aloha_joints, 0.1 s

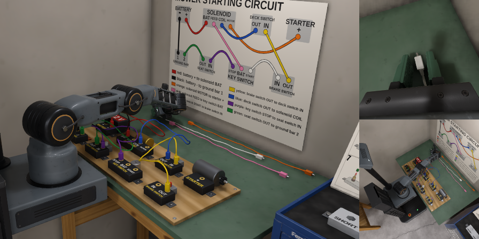R joints -14 84 28 67 64 79, 695 322 872, 7 87 -49, 100 -8 0, 27. Torso joints 492. Base. Camera -314 -972 1448, 62 70 -35, 76 -65 4
[-0.250, 1.462, 0.482, 1.163, 1.109, 1.381, 0.29, 0.492, 0.000, 0.000, 0.000]

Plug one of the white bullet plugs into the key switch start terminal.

[-0.251, 1.465, 0.484, 1.165, 1.103, 1.369, 0.25, 0.492, 0.000, 0.000, 0.000]
